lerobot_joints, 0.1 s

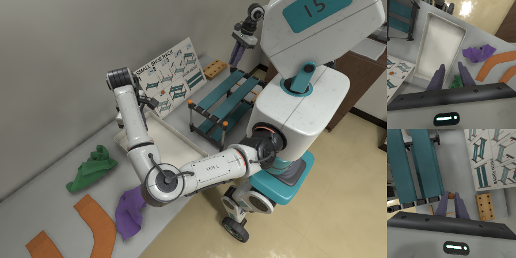R joints 128 62 -118 110 -64 73 153, 442 -237 249, 12 30 -95, 94 -35 1, 20. L joints 135 66 -115 95 -71 105 58, 421 396 318, 0 -1 -100, -50 87 -1, 42. Torso joints 370. Base. Camera -21 598 960, 39 -43 -81, -76 -65 -2
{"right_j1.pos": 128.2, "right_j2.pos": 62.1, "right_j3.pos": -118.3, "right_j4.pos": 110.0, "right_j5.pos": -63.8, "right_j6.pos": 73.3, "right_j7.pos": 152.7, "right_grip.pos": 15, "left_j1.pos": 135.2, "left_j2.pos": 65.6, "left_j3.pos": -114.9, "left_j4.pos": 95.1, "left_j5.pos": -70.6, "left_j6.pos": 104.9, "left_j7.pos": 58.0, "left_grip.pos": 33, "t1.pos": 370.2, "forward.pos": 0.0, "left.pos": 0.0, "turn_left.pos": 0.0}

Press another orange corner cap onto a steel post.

{"right_j1.pos": 128.3, "right_j2.pos": 61.7, "right_j3.pos": -118.1, "right_j4.pos": 110.0, "right_j5.pos": -63.9, "right_j6.pos": 73.7, "right_j7.pos": 153.1, "right_grip.pos": 28, "left_j1.pos": 135.3, "left_j2.pos": 65.5, "left_j3.pos": -114.9, "left_j4.pos": 95.0, "left_j5.pos": -70.5, "left_j6.pos": 105.0, "left_j7.pos": 58.0, "left_grip.pos": 33, "t1.pos": 370.3, "forward.pos": -0.1, "left.pos": 0.0, "turn_left.pos": 0.0}
